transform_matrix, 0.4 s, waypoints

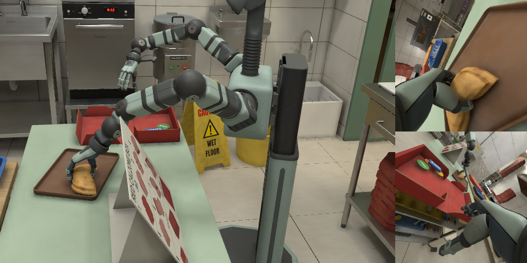R 568 -185 956, 4 20 -98, 15 97 21, 81, tips 12 -11 103, 18 89 104, 3 89 105, -11 90 102. L 545 445 877, -2 17 -99, -99 -17 -1, 44, tips 13 -15 105, 17 -74 106, 3 -69 105, -10 -69 102. Base. Camera 42 1640 1674, 11 -89 -44, -99 -14 5
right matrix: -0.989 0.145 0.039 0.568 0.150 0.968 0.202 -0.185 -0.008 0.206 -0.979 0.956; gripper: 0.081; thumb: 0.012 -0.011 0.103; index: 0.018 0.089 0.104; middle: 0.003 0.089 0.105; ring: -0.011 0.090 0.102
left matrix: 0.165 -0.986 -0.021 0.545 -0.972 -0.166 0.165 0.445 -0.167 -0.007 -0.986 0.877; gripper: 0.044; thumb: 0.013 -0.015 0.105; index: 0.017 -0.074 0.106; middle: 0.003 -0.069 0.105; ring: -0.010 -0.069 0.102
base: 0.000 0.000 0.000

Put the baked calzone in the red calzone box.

right matrix: -0.989 0.146 0.039 0.568 0.150 0.968 0.202 -0.185 -0.008 0.206 -0.979 0.956; thumb: 0.013 -0.010 0.103; ring: -0.011 0.089 0.102
left matrix: 0.164 -0.986 -0.030 0.543 -0.972 -0.166 0.165 0.446 -0.168 0.002 -0.986 0.874; gripper: 0.041; thumb: 0.013 -0.014 0.104; index: 0.017 -0.069 0.106; middle: 0.003 -0.068 0.105; ring: -0.010 -0.065 0.102
